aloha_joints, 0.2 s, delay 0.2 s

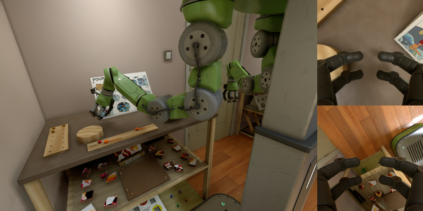R joints 37 -38 96 50 127 139 -60, 368 -415 848, 0 0 -100, -86 51 0, 30, tips 18 -23 131, 18 23 131, -18 23 131, -18 -23 131. L joints 24 -3 62 60 29 -113 143, 568 456 903, 35 32 -88, 68 -74 1, 23, tips 19 20 131, 18 -19 130, -18 -19 130, -18 20 130. Torso joints 642. Base. Camera -230 537 1211, 81 -47 -34, -51 -86 -5
[0.421, -0.054, 1.089, 1.054, 0.504, -1.975, 2.501, 0.18, 0.019, 0.020, 0.131, 0.018, -0.019, 0.130, -0.018, -0.019, 0.130, -0.018, 0.020, 0.130, 0.652, -0.663, 1.681, 0.875, 2.220, 2.423, -1.045, 0.24, 0.018, -0.023, 0.131, 0.018, 0.023, 0.131, -0.018, 0.023, 0.131, -0.018, -0.023, 0.131, 0.642, 0.000, 0.000, 0.000]

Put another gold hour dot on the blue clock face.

[0.550, 0.144, 0.908, 0.940, 0.370, -1.697, 2.333, 0.18, 0.019, 0.019, 0.131, 0.018, -0.019, 0.130, -0.018, -0.020, 0.130, -0.018, 0.020, 0.130, 0.651, -0.663, 1.682, 0.875, 2.219, 2.423, -1.045, 0.24, 0.018, -0.023, 0.131, 0.018, 0.023, 0.130, -0.018, 0.023, 0.130, -0.018, -0.022, 0.131, 0.642, 0.000, 0.000, 0.000]
